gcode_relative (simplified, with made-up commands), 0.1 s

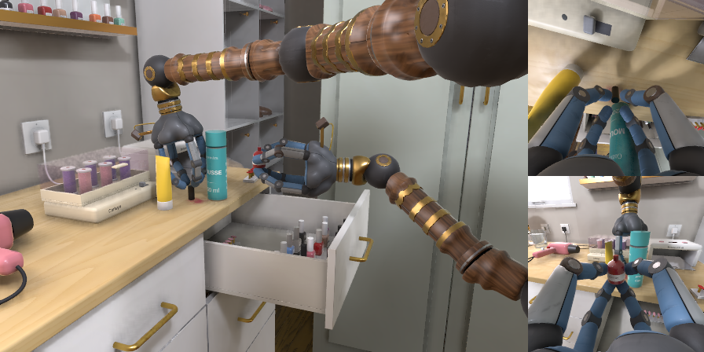R 665 18 299, 77 64 0, 45 -54 -71, 22, tips 0 -32 178, 32 0 177, 1 10 178, -10 -1 178. L 851 104 247, -16 -16 -97, 99 -8 -14, 28, tips 0 24 179, 24 0 179, 0 -24 179, -24 0 179. Camera -99 684 532, 73 -64 -24, -66 -75 0

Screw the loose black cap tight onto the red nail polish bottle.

T1 G91 G1 X0.0 Y0.0 Z0.0 A0.0 B0.0 C0.0 S7.3
T2 G91 G1 X-0.1 Y0.1 Z-4.3 A0.0 B0.0 C0.0 S28.1
